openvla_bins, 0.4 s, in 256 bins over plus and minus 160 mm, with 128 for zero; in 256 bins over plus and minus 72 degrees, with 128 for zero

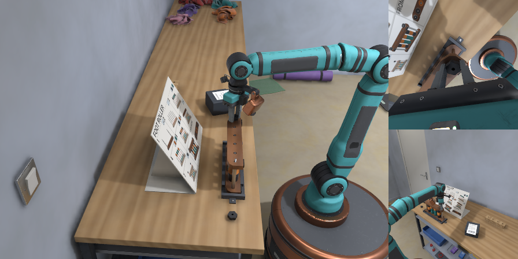R 163 -51 1456, -1 81 58, 70 -41 59, 31. Base. Camera 1824, 0 -81 -58

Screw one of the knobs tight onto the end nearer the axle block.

128 128 128 128 184 168 0 128 128 128
